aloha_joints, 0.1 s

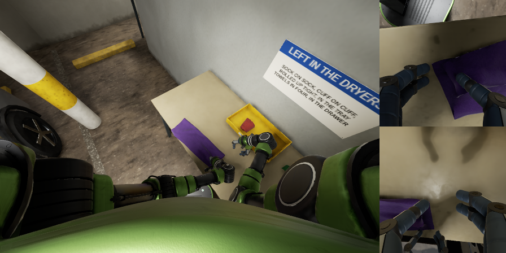R joints 34 -8 95 42 -91 98, 373 -327 917, -11 11 -99, -64 -77 -2, 42, tips 0 -31 146, 12 29 147, -12 28 146. L joints -74 12 61 -43 -83 -73, 275 -162 856, 4 2 -100, 91 40 5, 41, tips 0 30 146, 12 -28 147, -12 -29 147. Torso joints 828. Base. Head 0 63. Camera 95 -2 1814, 45 0 -89, 0 -100 0
[-1.288, 0.207, 1.072, -0.744, -1.444, -1.274, 0.33, 0.000, 0.030, 0.146, 0.012, -0.028, 0.147, -0.012, -0.029, 0.147, 0.598, -0.133, 1.650, 0.727, -1.585, 1.702, 0.33, 0.000, -0.031, 0.146, 0.012, 0.029, 0.147, -0.012, 0.028, 0.146, 0.828, 0.000, 0.000, 0.000, 0.000, 1.100]

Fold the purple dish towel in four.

[-1.285, 0.228, 1.006, -0.738, -1.419, -1.241, 0.33, 0.000, 0.031, 0.145, 0.012, -0.029, 0.147, -0.012, -0.028, 0.146, 0.598, -0.133, 1.649, 0.727, -1.585, 1.702, 0.33, 0.000, -0.031, 0.145, 0.012, 0.029, 0.146, -0.012, 0.029, 0.146, 0.828, 0.000, 0.000, 0.000, 0.001, 1.099]
